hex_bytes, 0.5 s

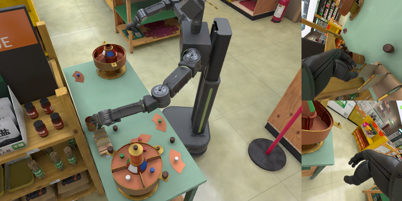R -152 996 1643, 0 100 1, -96 0 27, 34, tips 12 16 104, 20 62 105, 5 63 106, -8 34 56, -18 32 50. L -289 1049 764, -27 95 -13, 43 0 -90, 12, tips 13 -27 104, 20 -51 106, 6 -52 105, -8 -34 55, -18 -33 50. Base. Camera 1170, 1 74 68, 100 -1 0

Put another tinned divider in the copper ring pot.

80080080080080080095480080080080080080080080080080080080080080080086784290F7F67DD802D9E800800800800800800800800800800800800800800800800800800
